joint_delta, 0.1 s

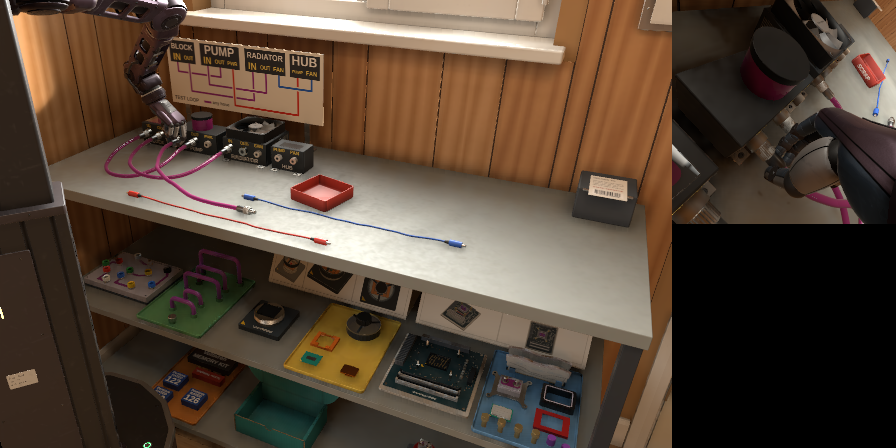R joints 73 54 -119 74 -101 70 -21, 418 -414 41, 14 14 -98, -64 -74 -20, 10, tips 16 30 104, 18 54 105, 5 52 105, -8 35 51, -18 34 47. Torso joints 734. Base. Camera -1105 -160 592, 79 -39 -48, -44 -90 2

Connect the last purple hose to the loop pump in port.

R500501500501500500500517t495488501i501504500m500508500r500499504l500500502
